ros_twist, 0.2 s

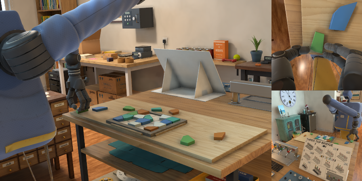R 434 224 869, 0 -2 -100, 13 -99 2, 39, tips 0 -32 158, 15 31 160, -15 30 160. Camera -273 -1321 1341, 55 80 -23, 81 -58 -6

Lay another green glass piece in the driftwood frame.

twist: {linear: {x: 0.000, y: 0.003, z: -0.012}, angular: {x: 0.00, y: 0.00, z: 0.00}}
gripper: {position: 0.036}
thumb: {thumb_x: 0.000, thumb_y: -0.023, thumb_z: 0.000}
index: {index_x: 0.000, index_y: 0.021, index_z: 0.000}
middle: {middle_x: 0.000, middle_y: 0.022, middle_z: 0.000}
